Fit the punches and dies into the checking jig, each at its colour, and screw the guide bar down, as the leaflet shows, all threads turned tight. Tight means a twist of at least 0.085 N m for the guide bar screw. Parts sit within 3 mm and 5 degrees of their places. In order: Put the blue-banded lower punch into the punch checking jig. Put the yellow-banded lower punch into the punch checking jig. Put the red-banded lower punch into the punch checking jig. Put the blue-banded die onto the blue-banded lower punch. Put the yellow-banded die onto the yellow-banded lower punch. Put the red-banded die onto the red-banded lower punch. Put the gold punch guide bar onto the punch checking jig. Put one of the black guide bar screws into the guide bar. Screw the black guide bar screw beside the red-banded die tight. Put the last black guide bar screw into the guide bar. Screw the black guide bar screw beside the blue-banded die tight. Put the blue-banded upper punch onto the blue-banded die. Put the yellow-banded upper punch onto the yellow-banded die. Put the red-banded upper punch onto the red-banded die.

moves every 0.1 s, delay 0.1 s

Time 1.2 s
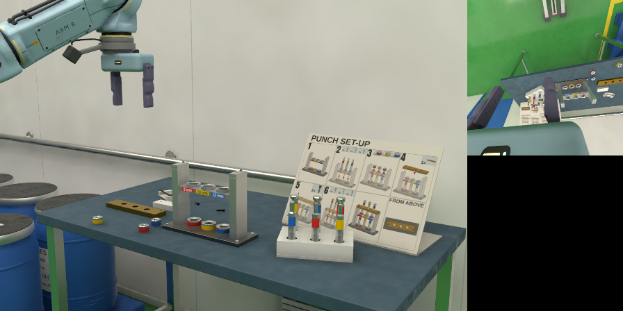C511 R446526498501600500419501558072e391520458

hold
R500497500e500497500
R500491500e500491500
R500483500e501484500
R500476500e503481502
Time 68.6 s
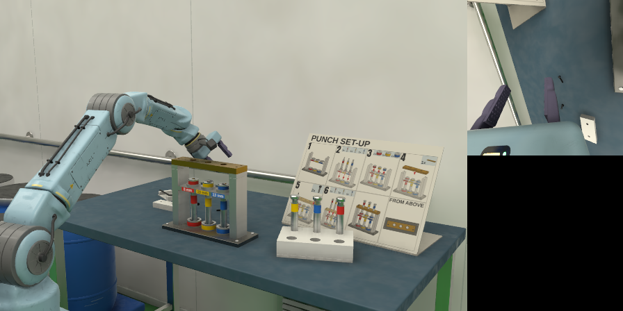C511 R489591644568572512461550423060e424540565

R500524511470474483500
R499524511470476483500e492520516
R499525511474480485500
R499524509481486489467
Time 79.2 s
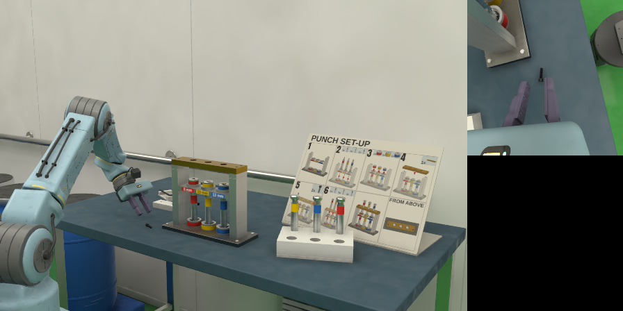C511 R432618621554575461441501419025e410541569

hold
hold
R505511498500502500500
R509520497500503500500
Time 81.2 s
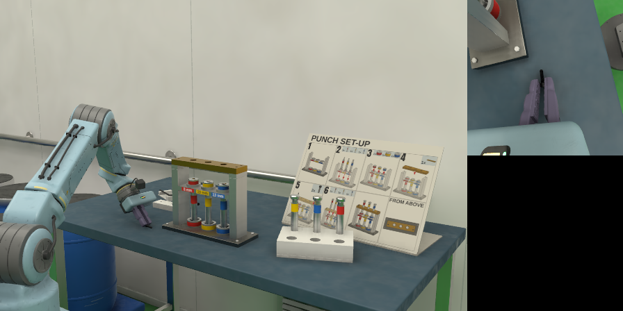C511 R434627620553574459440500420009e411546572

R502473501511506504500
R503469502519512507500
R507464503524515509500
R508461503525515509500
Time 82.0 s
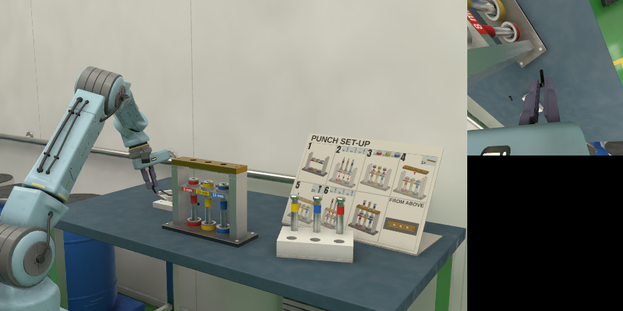C511 R440596622527596496415522452009e423523549

R515458502525515509500
R516460502525515509500
R517464501525514509500
R517469500525514509500
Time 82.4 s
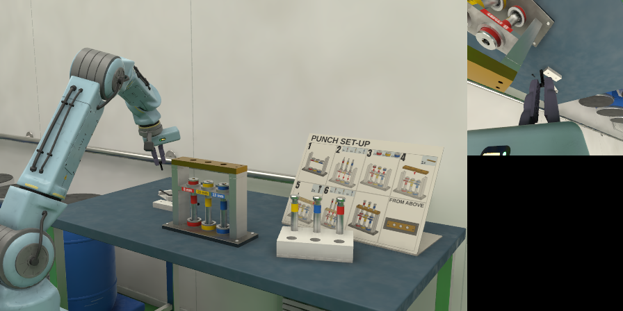C511 R446578623515595528404521480009e427512532

R518477499525514509500
R520484497524514509500
R520493494520512508500
R517500494516509506500
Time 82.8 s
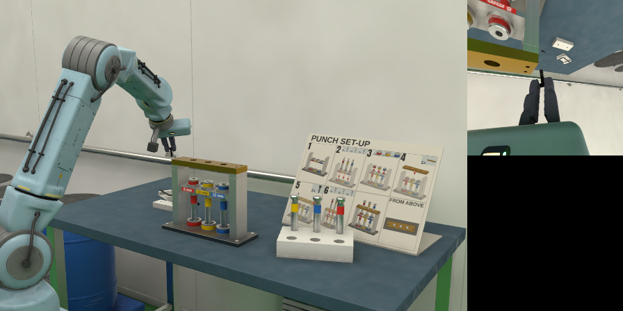C511 R455569622512581557401510507009e428507518

R511503496509505503500
hold
hold
hold
R500501499
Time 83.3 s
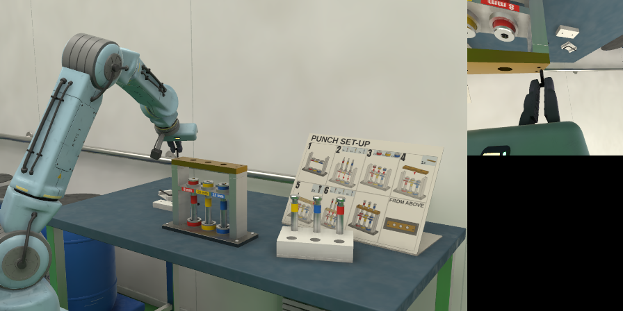C511 R458570621513575565401505514009e430506513

R501501499
R501502499
R501503499
R501504499
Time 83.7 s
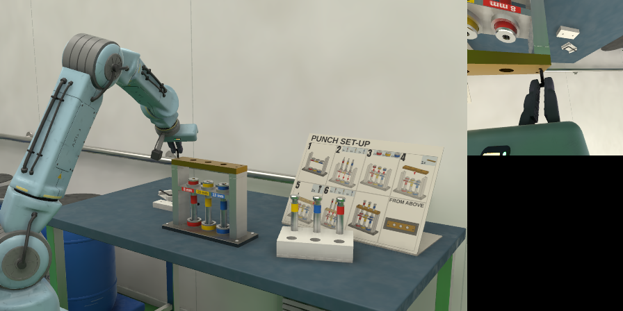C511 R459571620513575565401505513009e430506513

R500503500
R500502500
hold
hold
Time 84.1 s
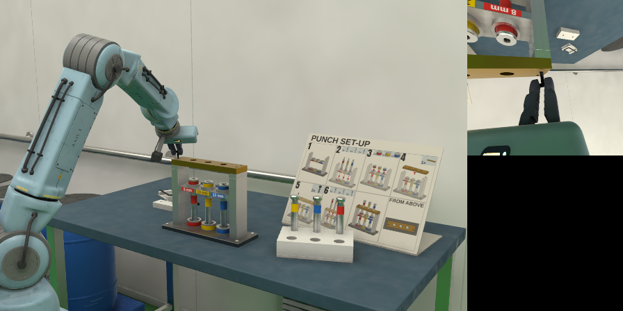C511 R459572620513575565401505513009e430506513

hold
R500502500
R500505500
R500506500
R500505500
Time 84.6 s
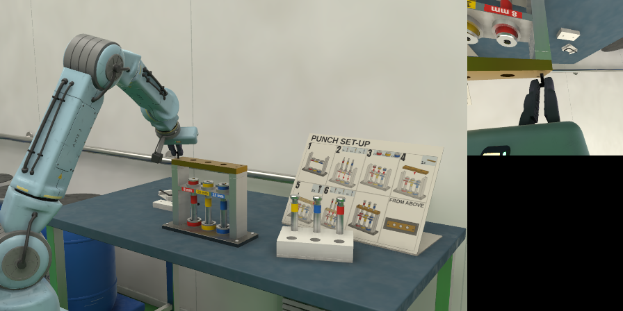C511 R459573620513575565401505513009e431506514

R500503500
hold
hold
R500500500500500501510
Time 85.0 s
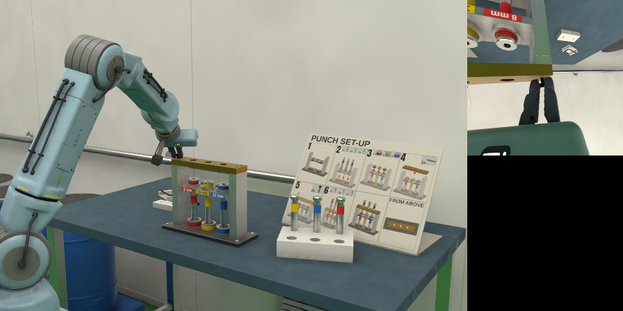C511 R459574620513575565401505513009e431506514

R500500500500500501507
hold
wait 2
R498500500
R496499501
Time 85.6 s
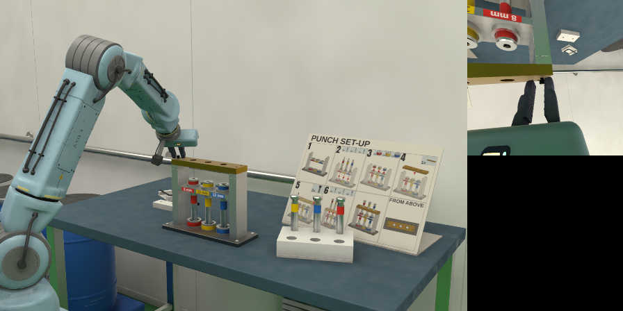C511 R459574620512575565401504513016e431506514

hold
hold
hold
R500495500
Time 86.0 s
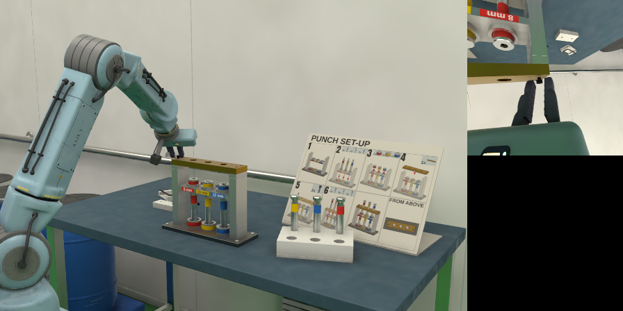C511 R458574621512575565401504513016e431506514

R500491500498498498500
R500492499492486490500e507502500
R501495499485473483500
R503498498482467480500
